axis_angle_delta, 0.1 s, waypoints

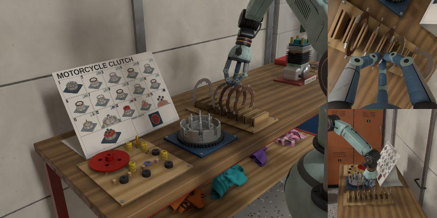R 493 -256 972, 0 38 -93, 100 -1 0, 5, tips 0 -12 147, 9 6 147, -9 5 147. Base. Camera -214 694 1334, 72 -59 -37, -65 -75 -6

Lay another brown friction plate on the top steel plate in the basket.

position: 0.0 0.0 0.0; rotation: -0.89 -0.43 -0.15 0.5; gripper: 0.2; thumb: 0.0 0.1 -0.1; index: 0.0 -0.1 0.0; middle: 0.5 -0.3 -0.1
base: 0.0 0.0 0.0
